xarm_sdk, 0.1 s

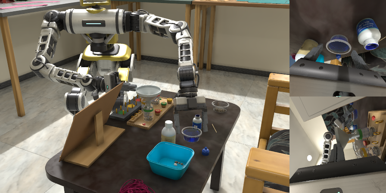R 485 234 141, 31 95 3, -1 4 -100, 0. L 638 464 40, 49 10 -87, -21 98 0, 92. Base. Camera 1608 360 586, -92 -7 -39, -7 100 -1
right.set_servo_cartesian([485.4, 234.4, 141.4, -88.2, 1.3, -18.1])
right.set_gripper_position(3)
left.set_servo_cartesian([638.4, 464.1, 39.8, -180.0, 29.9, -167.9])
left.set_gripper_position(709)
base.move(0.0, 0.0, 0.0)

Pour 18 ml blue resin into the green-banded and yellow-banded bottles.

right.set_servo_cartesian([485.5, 234.3, 141.7, -88.2, 1.3, -18.1])
right.set_gripper_position(2)
left.set_servo_cartesian([638.4, 464.1, 27.8, -180.0, 30.0, -168.0])
